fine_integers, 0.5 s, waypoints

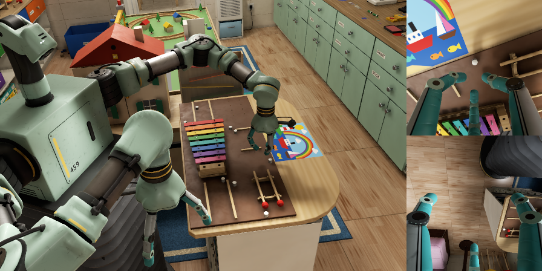R 428 -148 298, 0 0 -100, 0 100 0, 142, tips 0 -82 147, 71 41 147, -71 41 147. L 503 438 75, -1 0 -100, 60 -80 0, 34, tips 0 25 147, 21 -13 147, -22 -13 147. Base. Camera 701 -541 863, -33 74 -59, 93 35 -7
42766,-14808,29835,0,-31398,23,14210,0,-8182,14668,7068,4080,14675,-7070,4080,14674,50269,43769,7487,29795,9940,-121,3396,0,2475,14675,2149,-1264,14679,-2184,-1269,14656,0,0,0

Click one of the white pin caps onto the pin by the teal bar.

42725,-14796,29850,3,-31404,0,14210,0,-8180,14669,7067,4079,14675,-7068,4079,14675,52958,43864,2546,29702,10342,-30,3423,0,2535,14623,2157,-1275,14675,-2189,-1284,14651,2,-1,1
